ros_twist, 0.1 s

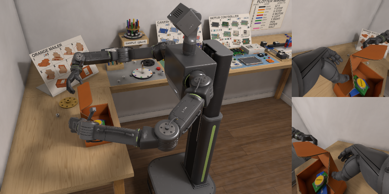R 619 -145 1042, -35 74 -58, 91 42 0, 41, tips 13 12 104, 18 66 105, 3 66 105, -11 66 102, -23 68 92. L 613 128 1042, -32 -75 -57, -92 39 0, 41, tips 13 -12 105, 18 -66 106, 3 -66 106, -11 -66 102, -23 -67 92. Base. Camera 563 1018 1769, -22 -79 -57, -96 27 1

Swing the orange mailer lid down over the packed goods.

right_twist: {linear: {x: -0.025, y: 0.076, z: -0.017}, angular: {x: -0.01, y: -0.08, z: 0.00}}
right_gripper: {position: 0.041}
right_thumb: {thumb_x: 0.000, thumb_y: 0.000, thumb_z: 0.000}
right_index: {index_x: 0.000, index_y: 0.000, index_z: 0.000}
right_middle: {middle_x: 0.000, middle_y: 0.000, middle_z: 0.000}
right_ring: {ring_x: 0.000, ring_y: 0.000, ring_z: 0.000}
right_little: {little_x: 0.000, little_y: 0.000, little_z: 0.000}
left_twist: {linear: {x: -0.022, y: -0.077, z: -0.015}, angular: {x: 0.01, y: -0.04, z: 0.00}}
left_gripper: {position: 0.041}
left_thumb: {thumb_x: 0.000, thumb_y: 0.000, thumb_z: 0.000}
left_index: {index_x: 0.000, index_y: 0.000, index_z: 0.000}
left_middle: {middle_x: 0.000, middle_y: 0.000, middle_z: 0.000}
left_ring: {ring_x: 0.000, ring_y: 0.000, ring_z: 0.000}
left_little: {little_x: 0.000, little_y: 0.000, little_z: 0.000}
cmd_vel: {linear: {x: 0.000, y: 0.000}, angular: {z: 0.00}}
